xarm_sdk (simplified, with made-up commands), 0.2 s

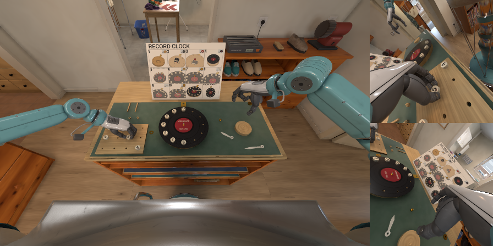R 472 -234 176, 0 0 -100, 86 51 1, 47, tips 15 5 124, 15 89 124, 6 43 74. L 408 271 34, 0 0 -100, -16 99 0, 15, tips 15 -31 124, 24 -61 126, 7 -61 126. Base. Head 0 55. Camera 121 0 551, 57 0 -82, 0 -100 0
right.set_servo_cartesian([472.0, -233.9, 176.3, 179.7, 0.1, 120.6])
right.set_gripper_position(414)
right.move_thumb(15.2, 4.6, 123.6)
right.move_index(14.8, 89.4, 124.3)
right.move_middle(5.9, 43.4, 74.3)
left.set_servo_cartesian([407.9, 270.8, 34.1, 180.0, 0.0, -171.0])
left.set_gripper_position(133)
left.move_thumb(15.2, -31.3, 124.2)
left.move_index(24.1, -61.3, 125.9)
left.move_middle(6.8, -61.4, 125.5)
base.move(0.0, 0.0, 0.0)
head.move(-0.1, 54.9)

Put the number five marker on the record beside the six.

right.set_gripper_position(413)
right.move_thumb(14.7, 4.7, 123.6)
right.move_middle(5.9, 43.7, 74.5)
left.set_servo_cartesian([407.8, 270.9, 33.6, 179.9, 0.0, -171.0])
left.set_gripper_position(2)
left.move_thumb(15.9, -37.1, 123.0)
left.move_index(23.1, -57.3, 124.8)
left.move_middle(6.7, -58.9, 125.4)
head.move(-0.2, 55.0)
